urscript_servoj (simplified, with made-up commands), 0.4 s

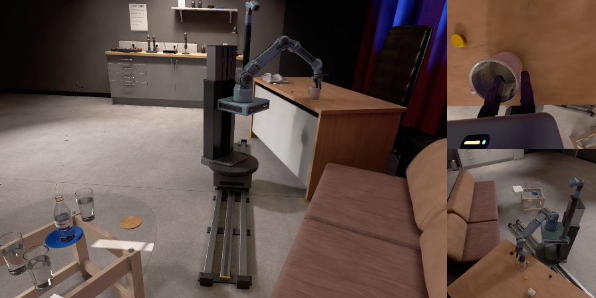R joints -64 46 -21 82 17 45 141, 457 523 884, 16 28 -95, 86 -51 0, 30. Torso joints 447. Base. Camera 1363 -1836 1290, -58 72 -38, 77 64 3
servoj([-1.1231, 0.7956, -0.3666, 1.4300, 0.2993, 0.7791, 2.4597])
rq_move(150)
set_torso([0.447])
set_base([0.000, 0.000, 0.0000])

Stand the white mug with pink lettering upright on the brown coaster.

servoj([-1.1104, 0.8361, -0.3429, 1.4460, 0.3431, 0.7113, 2.4524])
rq_move(185)
set_base([0.000, 0.000, -0.0002])
